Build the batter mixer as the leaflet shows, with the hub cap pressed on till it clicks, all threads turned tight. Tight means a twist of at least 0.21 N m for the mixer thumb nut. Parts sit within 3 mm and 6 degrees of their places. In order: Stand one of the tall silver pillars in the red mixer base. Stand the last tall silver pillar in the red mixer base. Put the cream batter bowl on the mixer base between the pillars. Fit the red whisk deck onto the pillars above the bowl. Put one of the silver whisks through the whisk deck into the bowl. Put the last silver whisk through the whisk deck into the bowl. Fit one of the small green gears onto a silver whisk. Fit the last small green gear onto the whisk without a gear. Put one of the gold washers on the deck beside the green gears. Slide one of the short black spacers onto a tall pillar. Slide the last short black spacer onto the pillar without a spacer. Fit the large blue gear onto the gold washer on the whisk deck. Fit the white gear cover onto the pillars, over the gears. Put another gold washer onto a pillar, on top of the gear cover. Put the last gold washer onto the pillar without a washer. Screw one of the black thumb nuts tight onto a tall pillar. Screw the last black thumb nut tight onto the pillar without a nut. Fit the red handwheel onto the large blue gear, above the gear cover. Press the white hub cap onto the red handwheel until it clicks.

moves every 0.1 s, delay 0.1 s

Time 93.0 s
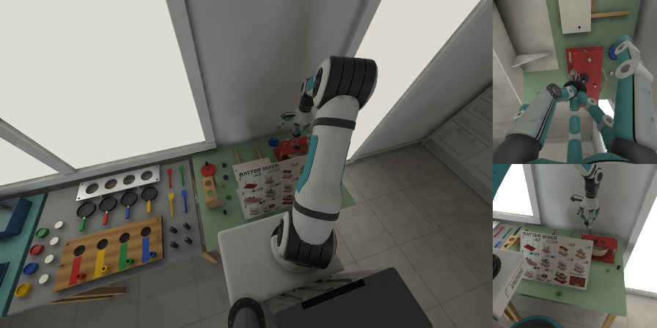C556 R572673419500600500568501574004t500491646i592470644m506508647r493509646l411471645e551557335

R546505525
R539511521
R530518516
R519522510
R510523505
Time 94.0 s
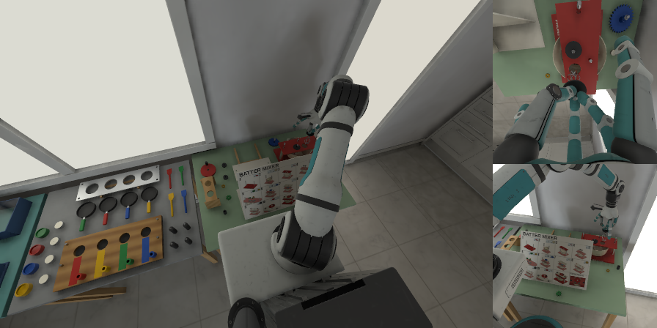C556 R592686430500600500568500574004t500491646i591470644m506508647r494509646l411471645e562575345

Ri498501501
hold
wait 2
R498498498
hold
hold
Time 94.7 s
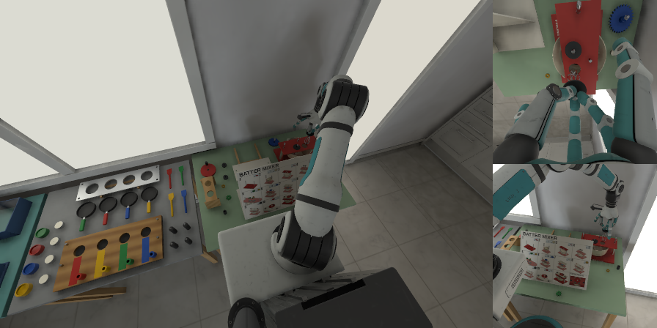C556 R592686430500600500568500574004t500491646i589471645m506508647r494509646l411471645e561575345

hold
R500505498501500501500
R500513498503501502500
R500520497
R500522498502500501500
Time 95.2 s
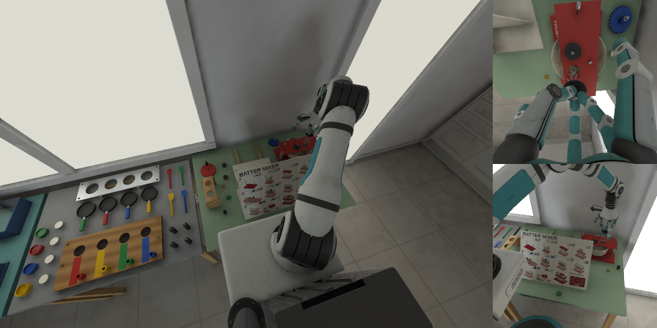C556 R592690430498600502568499573004t500491646i589471645m506508647r494509646l411471645e563576345

R500523499
R500523499
R500523499
R499523498
R499522499
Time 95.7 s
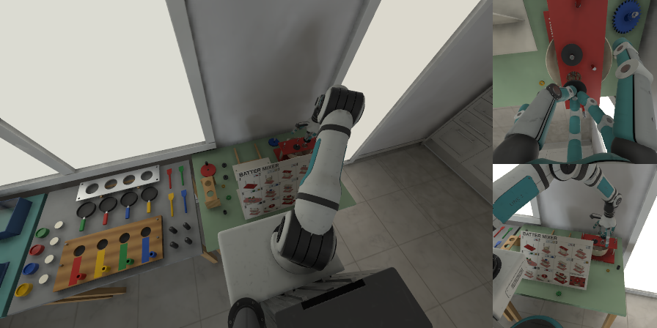C556 R592703429498600503568499573004t500491646i589471645m506508647r494509646l411471645e564584348

R499518499
R499511499
R500503499
hold
hold
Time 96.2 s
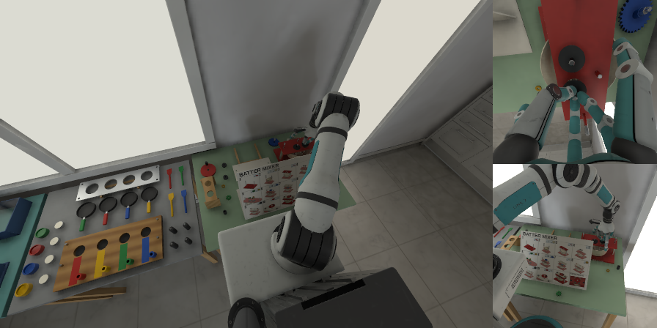C556 R592710430498600503568499573004t500491646i589471645m506508647r494509646l411471645e564587350

hold
R499499499
R499501499
R499503499500500499500
R500505499
R500505499
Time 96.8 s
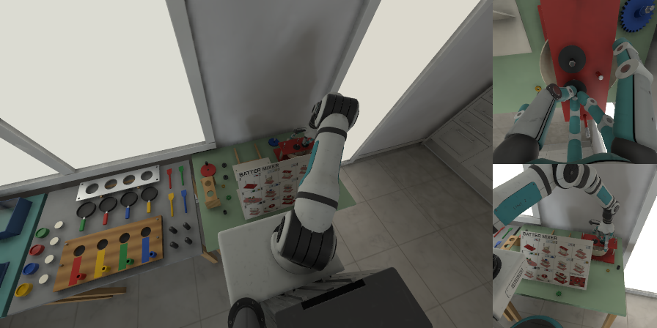C556 R592712430498600503568499573004t500491646i589471645m506508647r494509646l411471645e564588350

R500504499
R499504499
R499504498
hold
Rt499512493m492491493
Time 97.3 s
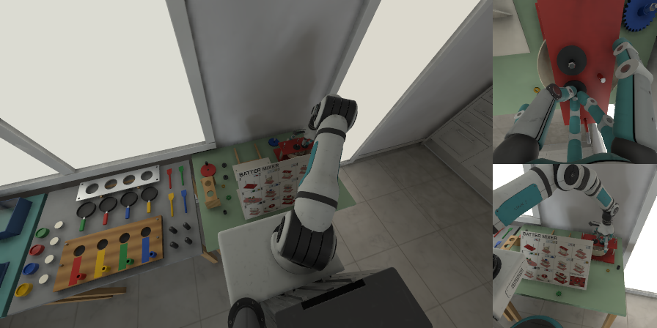C556 R592714430499600504568498573004t500491646i589471645m506508647r494509646l411471645e565590351

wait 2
Rt500508496m495494496r505494496
Rt500502499m499498499r501498499
R499500499t500499500m500501500r500501500
Rm500501500r500501500
Rt500499500m500501500r500501500
R500499498m501501500r499501500
R500494498t500496500m502503500r498503500
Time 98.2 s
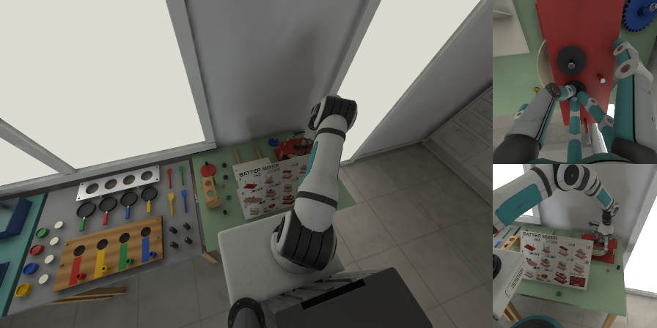C556 R592714430499600503568499573008t500489647i589471645m507509647r493511647l411471645e564590351

R500487499t500493499i510497495m504506499r496505499l490497495
R499483499498500499500t500494500i515495491m503505500r497504500l487496492
R499483499497500499500t500497500i514495491m502503500r499501500l484495489
R499489499497500499500i511496492m500501500l486495489
R500495499i510497492
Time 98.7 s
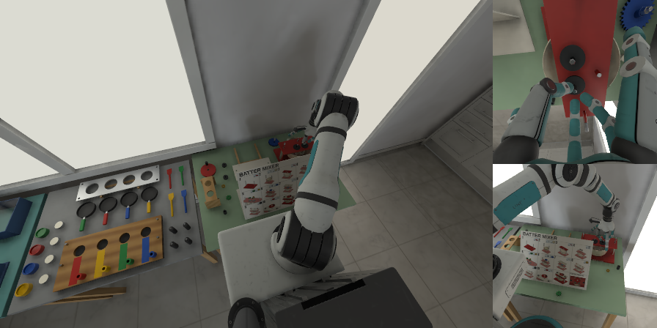C556 R592707430500600500568500573019t500483646i604466636m510514647r490514646l395466635e564587350

Ri508497493l493498494
Rl496499497
Ri503499497
hold
Rt500501500
Rt500508499i490504509m501501502r500501502l511504509
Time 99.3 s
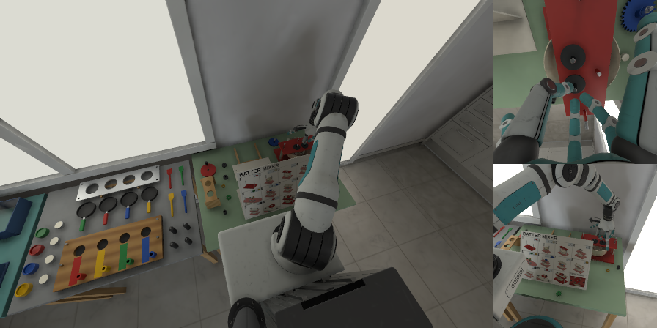C556 R592707430500600500568501573018t500483646i612463629m510514646r490514646l388463629e563587350

Rt500521496i462515524m501502505r500502505l538516524
Rt500532490i435525527m505508508r496509508l564526526
Rt500533485i427528518m505508507r496509507l572529517
Ri449519507m502503504r499504504l551521506
Ri472510500m499499501
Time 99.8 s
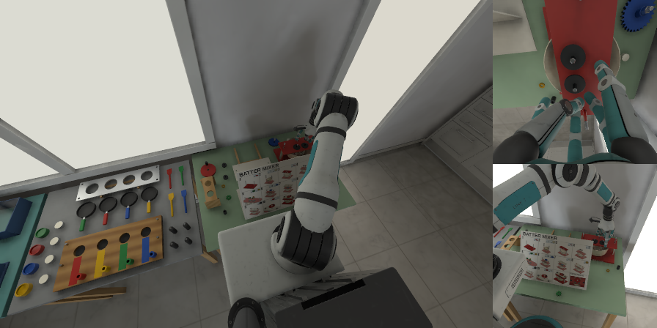C556 R592707430500600500568501573035t500521633i541491658m516523656r486523655l459493657e563587350

Rt500503498i487504498l510504499
Rt500497502i488503495m498497496r503496496l511502496
Rt500489508i489501484m497496485r502495485l513500485
Rt500486510i493499467m500499467r499498467l510498467
Rt500483511i503495459m503503459r496502459l498494459
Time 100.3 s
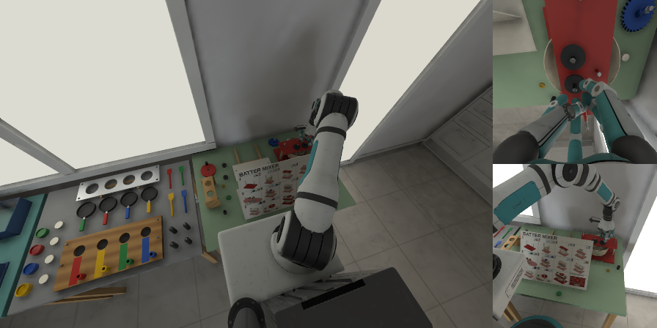C556 R592707430500600500568501573021t500518635i517497641m512514641r489515642l483498641e563587350

Rt500485510i509495468m504507470r496506470l491494468
Rm502507482
Rt500493504r498504493l496498495
Rm501502497r498503497l498499498
R499497499i501500499r499502497
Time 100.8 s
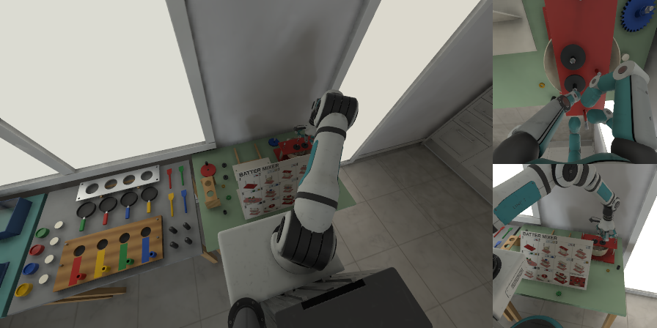C556 R592707430500600500568501573020t500501646i525492609m516521609r485521609l475492609e563587350

R498490499
R495480499
R486473500
R475472501500501500500
R462479500499502501500
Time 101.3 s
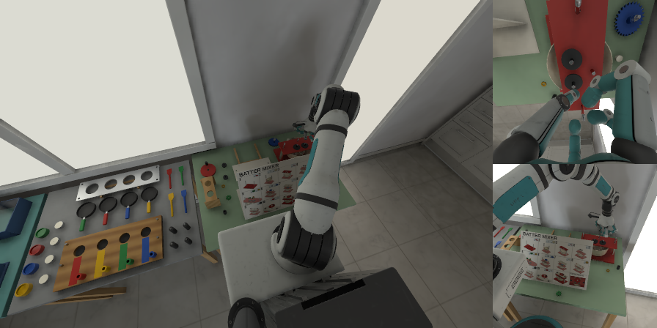C556 R586698430500600500569500573020t500500647i526492608m516522608r484522608l474492608e560580348

R452487500
R447497499498502501500
R446503497498503501500
R446509493498503501500
R447511492499502501500
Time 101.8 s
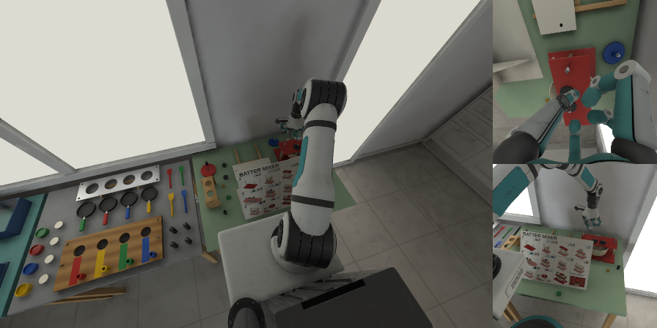C556 R559697429498600497572504569020t500500647i526492608m516522608r484522608l474492608e547575349

R447513489499502501500
R448514486498503501500
R449514483498503501500
R450515481498502501500
R452514478498502501500
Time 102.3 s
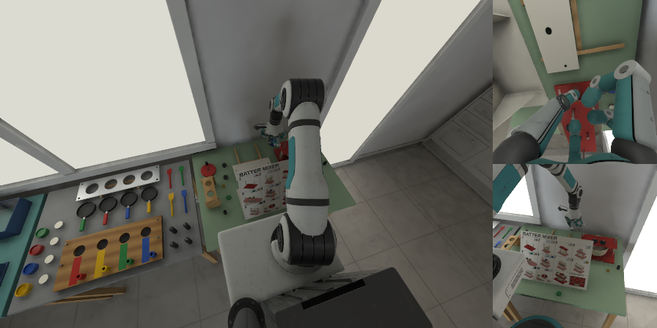C556 R531705422497600494575506566020t500500647i526492608m516522608r484522608l474492608e534575349

R454515475498503500500
R455514472498503500500
R457515469498503500500
R459515466498503500500
R461514464498503500500
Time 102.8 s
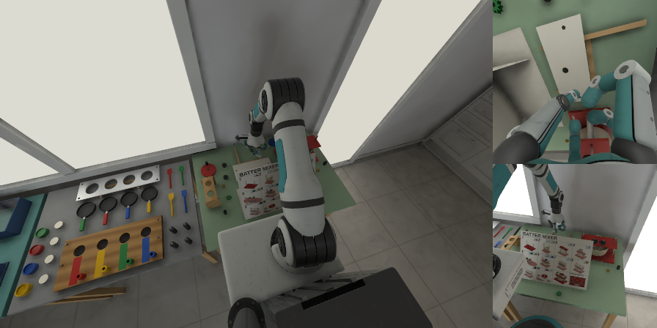C556 R507713407497599490578508562020t500500647i526492608m516522608r484522608l474492608e522574347

R463514462498502500500
R466514460498502500500
R468514457498502499500
R470513456498503499500
R472513454498503499500
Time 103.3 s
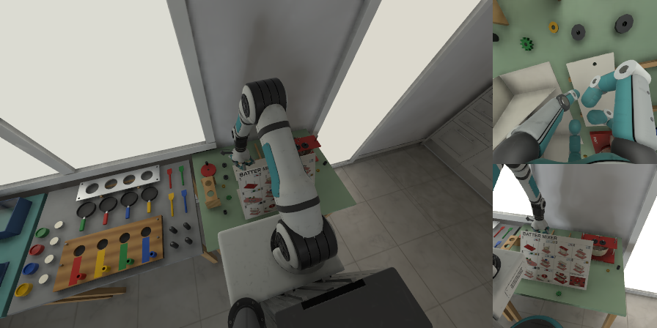C556 R489721386499599487581509558020t500500647i526492608m516522608r484522608l474492608e509572343

R475513453498502499500
R477513451498502499500
R479514452498502499500
R483517457498502498500
R487520464
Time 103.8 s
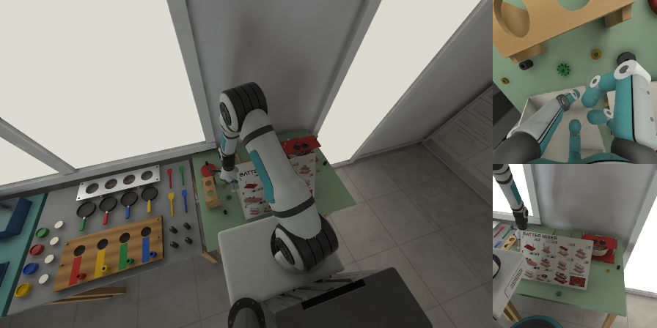C556 R476729361502599484584508554020t500500647i526492608m516522608r484522608l474492608e496573338

R492522477499501500500
R497521489
R500513497
R501504499500500500500
hold
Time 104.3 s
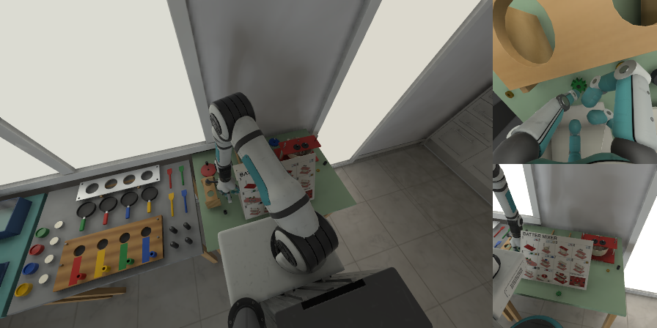C556 R474738355502598483584508553020t500500647i526492608m516522608r484522608l474492608e491579338

hold
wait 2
R502500500
R503500500
hold
hold
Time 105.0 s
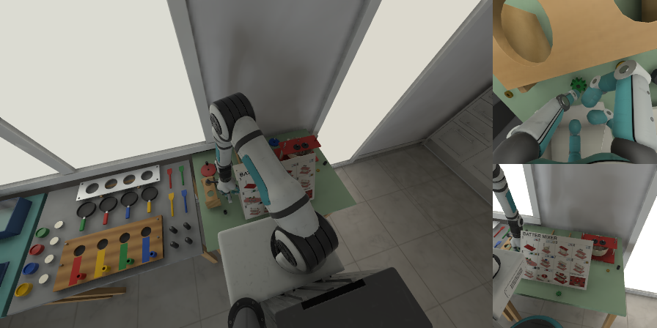C556 R475738355502598483584508553020t500500647i526492608m516522608r484522608l474492608e492580339

hold
R501500500
R501503500
R502505500
R502505500
R501504500
R501504500
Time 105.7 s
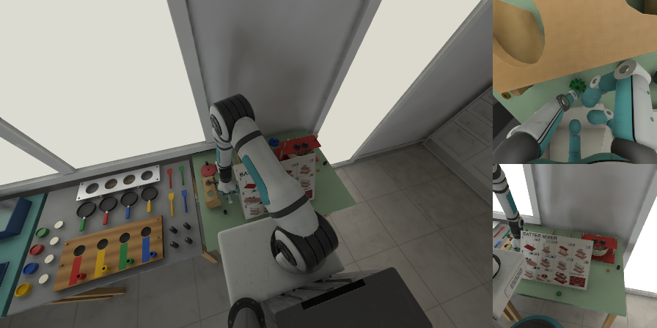C556 R475740355502598483584508553020t500500647i526492608m516522608r484522608l474492608e491582340

R501505500
R502505500
R501505499
R501505499
R501499499
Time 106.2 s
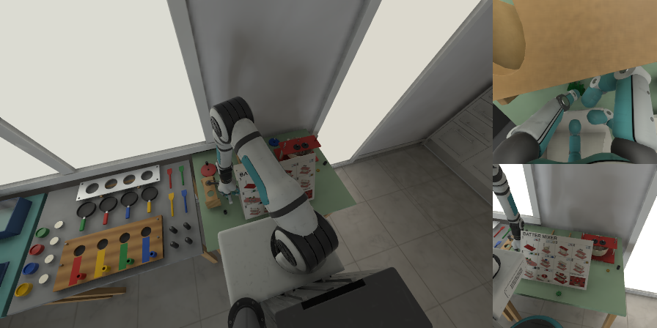C556 R475743356502598483584508553021t500502646i526492608m516522608r484522608l474492608e491584341

hold
Rt500498501
Rt500499500
hold
hold
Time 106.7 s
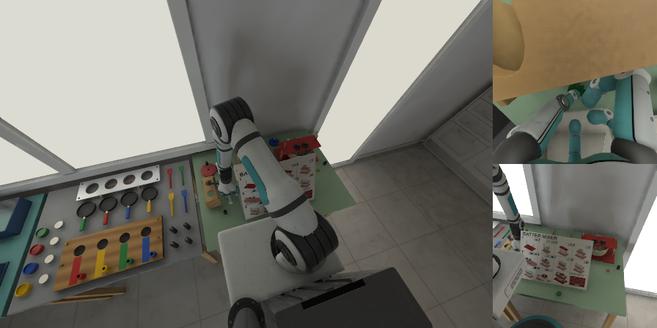C556 R475743355502598483584508553020t500500646i526492608m516522608r484522608l474492608e491584340

R501499500
R501500502
R501500505
R501500510
R500500515
R500500518
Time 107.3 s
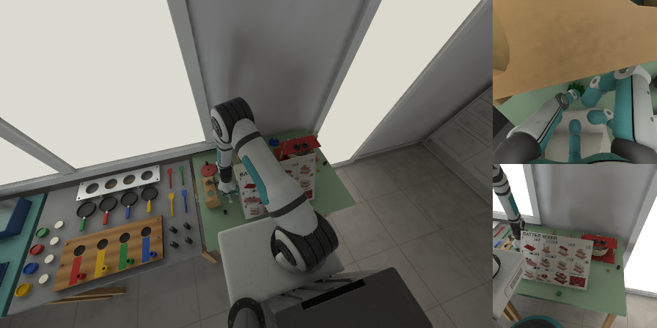C556 R475743359502598483584508553020t500500646i526492608m516522608r484522608l474492608e492585342

R499500518
R500500516
R500500513
R501500508t500499501
R501500503
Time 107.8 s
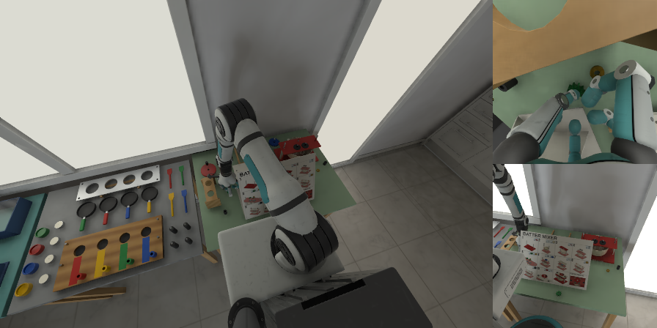C556 R474743367502598482584508553020t500500646i526492608m516522608r484522608l474492608e493587344

hold
hold
hold
R501491499502500500500
R502482500504500501500t500498501
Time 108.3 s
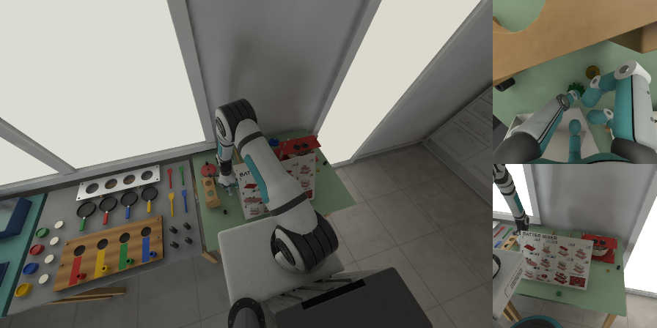C556 R474742367502599483584507553020t500500647i526492608m516522608r484522608l474492608e494586343

R506477503507500501500
R512479506509500501500t500501500
R516485510509500501500t500501500
R517492511508500501500
R512496508505500501500
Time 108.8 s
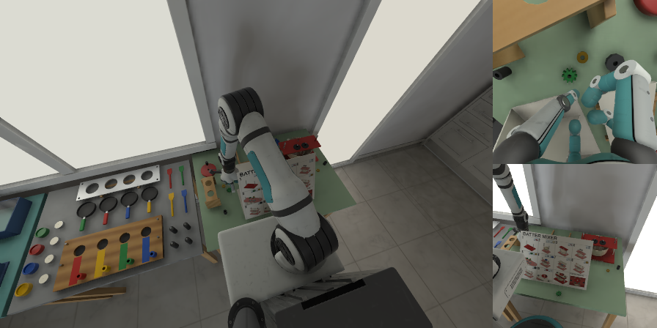C556 R480733372500600498584501554020t500500647i526492608m516522608r484522608l474492608e498576341

hold
R501499500501500500500
hold
hold
hold
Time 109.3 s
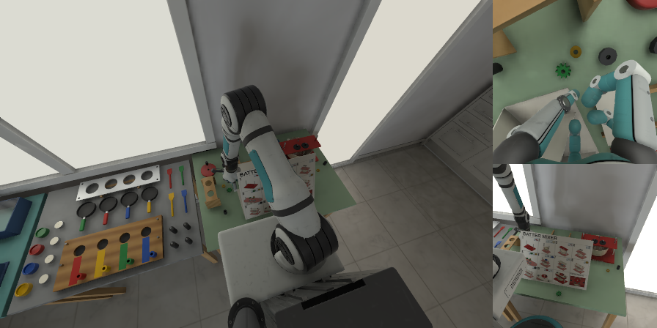C556 R481733373500600500584500554020t500500647i526492608m516522608r484522608l474492608e499575341

Rt500495502i501499505m501501504r499501504l499500505
Rt500473508i516495524m506508521r494508521l484495524
Rt500441508i549484536m520527537r480527537l451484535
Rt500429501i572477522m529540533r471540533l428476522
Rt500441494i568478500m531542517r469542517l434478501
Rt500463490l460487488
